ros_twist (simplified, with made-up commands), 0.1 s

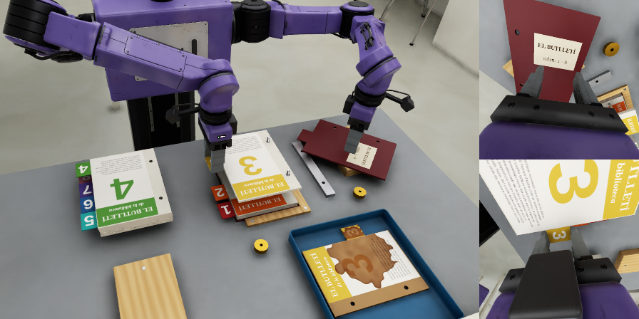R 426 28 76, 0 0 -100, 100 0 0, 43. L 451 388 75, 0 0 -100, 70 -71 0, 58. Base. Camera 1090 -183 726, -68 28 -68, 33 94 6

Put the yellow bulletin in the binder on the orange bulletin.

right_twist: {linear: {x: 0.000, y: 0.001, z: -0.087}, angular: {x: 0.00, y: 0.00, z: 0.00}}
right_gripper: {position: 0.033}
left_twist: {linear: {x: 0.000, y: 0.000, z: 0.000}, angular: {x: 0.00, y: 0.00, z: 0.00}}
left_gripper: {position: 0.058}
cmd_vel: {linear: {x: 0.000, y: 0.000}, angular: {z: 0.00}}
